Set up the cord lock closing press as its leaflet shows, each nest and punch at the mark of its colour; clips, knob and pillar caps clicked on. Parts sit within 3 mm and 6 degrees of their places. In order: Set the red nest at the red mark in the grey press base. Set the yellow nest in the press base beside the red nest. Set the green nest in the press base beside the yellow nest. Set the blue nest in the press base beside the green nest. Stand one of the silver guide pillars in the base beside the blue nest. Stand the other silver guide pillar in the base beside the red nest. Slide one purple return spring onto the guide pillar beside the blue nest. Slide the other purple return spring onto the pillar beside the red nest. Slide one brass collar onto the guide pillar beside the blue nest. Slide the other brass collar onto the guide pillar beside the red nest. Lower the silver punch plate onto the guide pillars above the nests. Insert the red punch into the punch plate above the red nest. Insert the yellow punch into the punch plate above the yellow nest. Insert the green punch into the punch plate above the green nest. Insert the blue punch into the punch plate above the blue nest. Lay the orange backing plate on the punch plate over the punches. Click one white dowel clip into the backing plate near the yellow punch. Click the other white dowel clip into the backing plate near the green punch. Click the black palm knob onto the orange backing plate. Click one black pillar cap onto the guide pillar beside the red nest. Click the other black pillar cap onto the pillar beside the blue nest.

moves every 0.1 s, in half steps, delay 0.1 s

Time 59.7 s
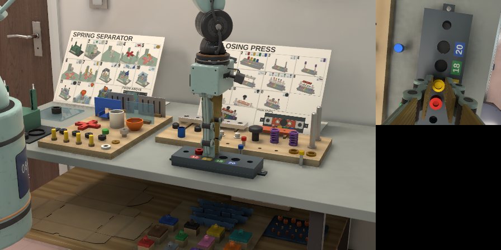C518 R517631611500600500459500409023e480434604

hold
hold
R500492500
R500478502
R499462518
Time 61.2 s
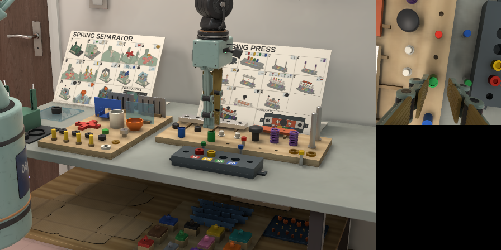C518 R519621647500600499459499409037e470432627

R500508504
R500502500502500500500
hold
hold
R500510500
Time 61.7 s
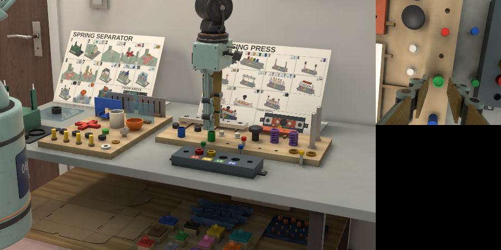C518 R518623649500600500459500409037e470432627

R500518500
R500524500
R500522498
R500516500
R500512500
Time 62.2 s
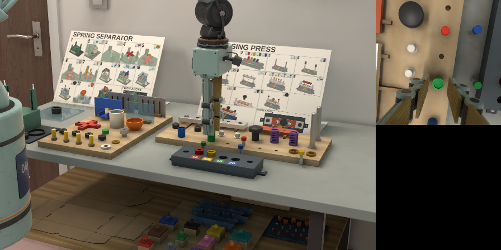C518 R518628648500600500459500409037e474436628

hold
hold
hold
R500500500500500500477
hold
hold
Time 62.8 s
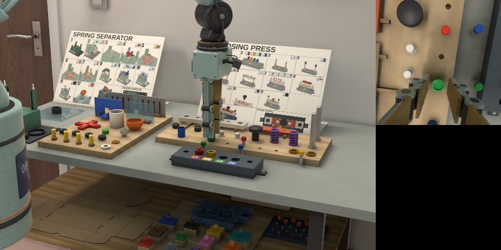C518 R518629648500600500459500409037e474436629

hold
hold
hold
R500492498
R501476492
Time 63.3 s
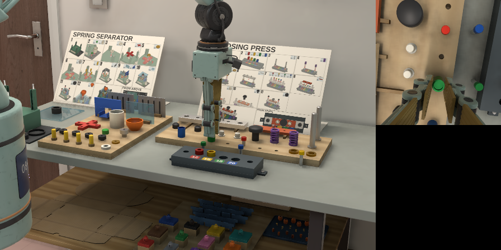C518 R518629648500600500459500409023e474436628

R504462472
R510454441
R514460415
R518470398
R518486392
